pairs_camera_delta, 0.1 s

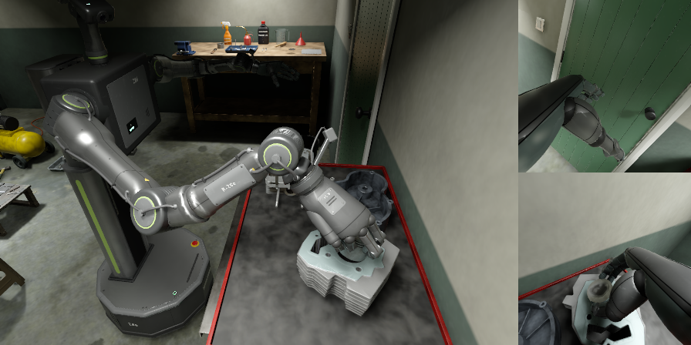R 204 130 613, 41 59 69, 53 46 -71, 50, tips 18 17 148, 28 86 149, 7 84 148, -12 52 67, -26 50 61. L 139 -460 1480, 63 73 -26, -76 51 -40, 114, tips 18 13 147, 25 -124 148, 5 -124 149, -15 -125 145, -33 -123 122. Camera 600, -3 -83 -56

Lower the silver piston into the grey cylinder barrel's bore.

R: position x=+1 y=+1 z=+2 rotation rx=+1.4 ry=+1.3 rz=-2.0 grip=-15 thumb thumb_x=+3 thumb_y=+38 thumb_z=-9 index index_x=-2 index_y=-18 index_z=-5 middle middle_x=+0 middle_y=-17 middle_z=-6 ring ring_x=+0 ring_y=+0 ring_z=+0 little little_x=+0 little_y=+0 little_z=+0 | L: position x=+0 y=+0 z=+0 rotation rx=+0.0 ry=+0.0 rz=-0.1
